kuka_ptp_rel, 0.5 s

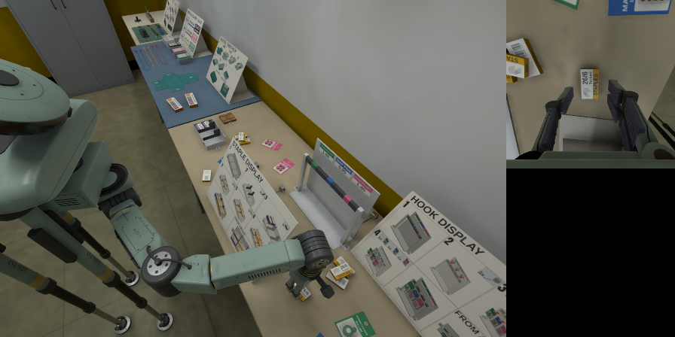R joints 60 99 -84 62 -85 99 64, 788 -311 59, 0 0 -100, -88 -48 0, 58. Torso joints 619. Base. Camera 621 -539 847, 8 68 -73, 99 -13 -2

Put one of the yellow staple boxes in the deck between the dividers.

PTP_REL {A1 0.15, A2 -2.11, A3 -1.51, A4 0.99, A5 -1.33, A6 -2.30, A7 0.14}
